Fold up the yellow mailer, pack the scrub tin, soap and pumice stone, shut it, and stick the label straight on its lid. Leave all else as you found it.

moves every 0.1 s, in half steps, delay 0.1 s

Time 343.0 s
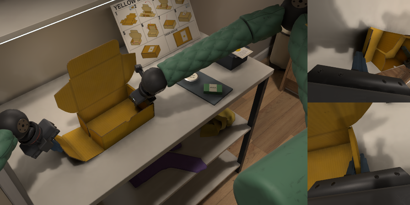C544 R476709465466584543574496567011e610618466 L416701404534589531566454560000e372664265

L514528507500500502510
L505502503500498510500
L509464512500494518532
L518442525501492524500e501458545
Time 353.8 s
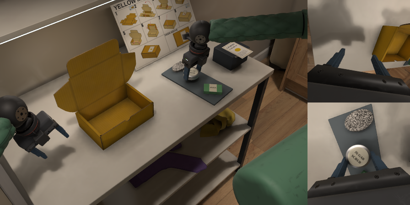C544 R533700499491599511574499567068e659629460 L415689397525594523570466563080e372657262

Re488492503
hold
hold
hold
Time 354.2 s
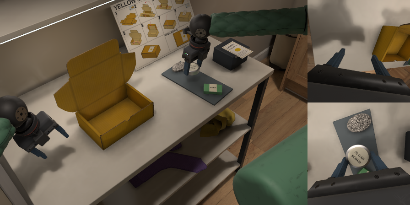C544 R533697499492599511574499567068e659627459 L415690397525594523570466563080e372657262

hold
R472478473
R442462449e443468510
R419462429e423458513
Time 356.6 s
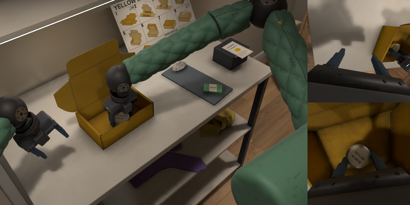C544 R462708439492599511574499567068e583611461 L415690396525594523570466563080e372657262

R504508499500500502511e491514504
hold
hold
R502496500
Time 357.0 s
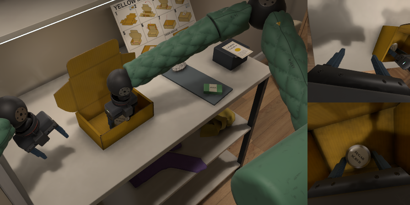C544 R462710438491599511574499567079e583612461 L415690396525594523570466563080e372657262

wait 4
R504496501
hold
hold
hold
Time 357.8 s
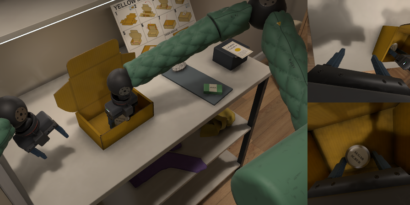C544 R462710439491599511574499567079e583612461 L415690396525594523570466563080e372657262

R502452500
R504410501e510472488
R511386504e521462485
R524402509e530472489
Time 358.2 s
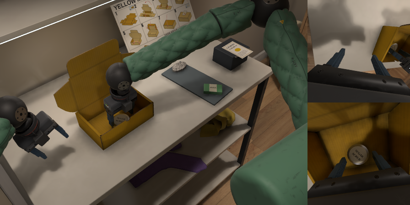C544 R462702439491599511574499567079e586609460 L415690397525594523570466563080e372657262

R554436523e556490502
R584472539500496498500e581508513
R602492547500486498500e598522520
R604496547498474500500e603536521
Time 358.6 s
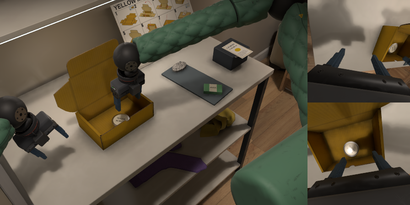C544 R472688443491599511574499568079e599604459 L415690396525594523570465562080e372657263

R604498545498470500500e606540518
R602500546500470500500e605542512
R600502546500472500500e600542507
R602504547500474500500e601546503
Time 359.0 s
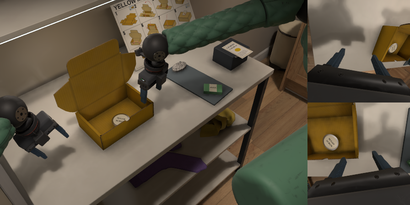C544 R493688453489599508559500581079e623610462 L415690396525594523570466563080e372657262

R602504547500474498500e600546499
R604506545500474498500e599548495
R602506546500474500500e594548490
R602506546500474500500e593550486
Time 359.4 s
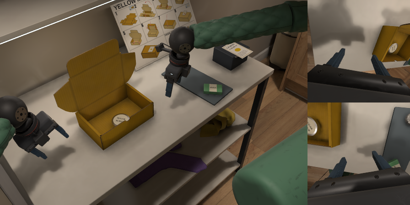C544 R514689463488599506543500590079e646620461 L415690396525594523570466563080e372657262

R600508546500472500500e588550481
R600510546500472498500
R600512546500474498500
R598514544500478500500
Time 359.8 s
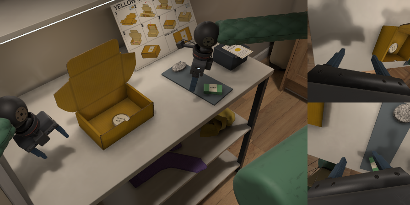C544 R534692472487599503524500597079e667630456 L415690396525594523570466563080e372658262

R586524539e562546476
R568532530e545530480
R536522515e519514492
R513508505502500498500e502506502
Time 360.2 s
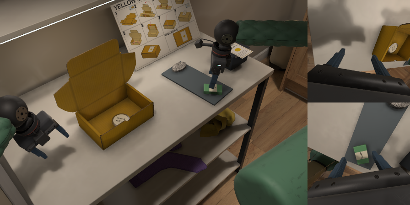C544 R551697480486599501514501599079e682640451 L415689397525594523570466563080e372658262

hold
hold
R502498498500500500500
R502498498
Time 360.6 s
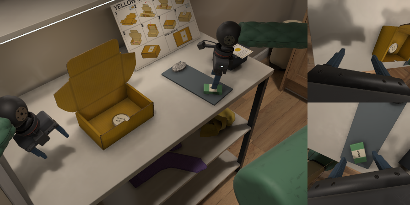C544 R553698481487599502514500599079e683641450 L415690397525594523570466563080e372657262

R502512498
R502536498
R502554498
R502552498
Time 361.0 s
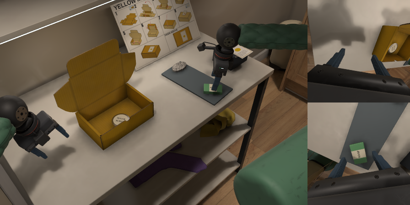C544 R553703481487599502514500599079e683643451 L415689397525594523570466563080e372657262

R502534498
hold
hold
hold
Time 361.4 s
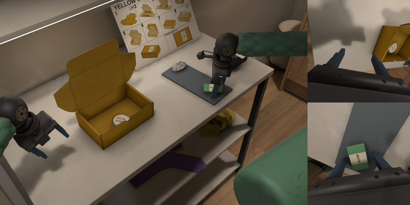C544 R553710481487599502514500599079e683645451 L415690397525594523570466563080e372657262

R502498498500498500463
hold
R500498500500500500500
hold
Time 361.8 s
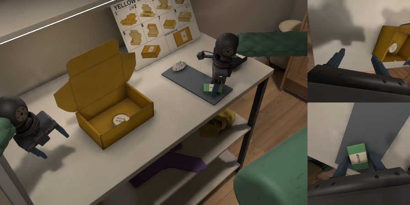C544 R553709481487599502513500599051e684645451 L415689397525594523570466563080e372657262

hold
hold
R502496498500500500493
R502496498500500500504
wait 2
R500490498e491488504
R500478498
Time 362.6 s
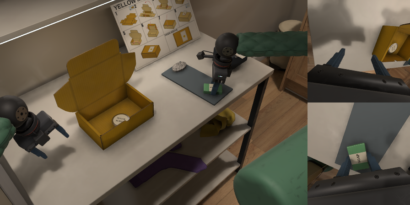C544 R553709481487599502514500599048e683645451 L415689397525594523570466563080e372657262

R502456498
R502432498
R502434498
R500462498
